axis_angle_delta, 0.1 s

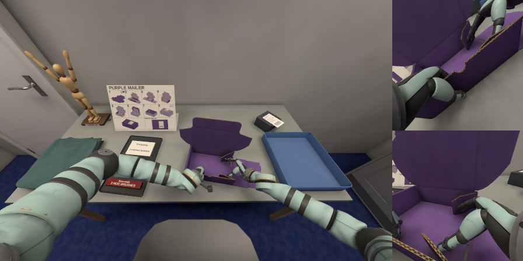R 418 -159 37, 13 73 -67, 99 -17 0, 81, tips 14 -9 103, 18 89 104, 3 90 105. L 370 -31 15, -8 -17 -98, -98 17 5, 0, tips 13 -34 105, 16 -43 104, 4 -43 103. Base. Head 0 45. Camera 97 -1 685, 67 0 -74, 0 -100 0

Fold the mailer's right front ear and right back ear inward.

right position: 0.2 1.5 -0.1; rotation: 0.26 0.65 -0.71 0.2; thumb: 0.2 -0.1 -0.1; index: 0.1 0.1 0.0; middle: 0.0 0.0 0.0
left position: -0.1 0.0 -0.6; rotation: -0.10 0.78 0.62 0.2; gripper: 0.1; thumb: 0.4 -3.1 -1.6; index: 0.0 1.5 -0.8; middle: 0.0 0.7 -0.3
base: 0.0 0.0 0.0
head: -0.1 0.1
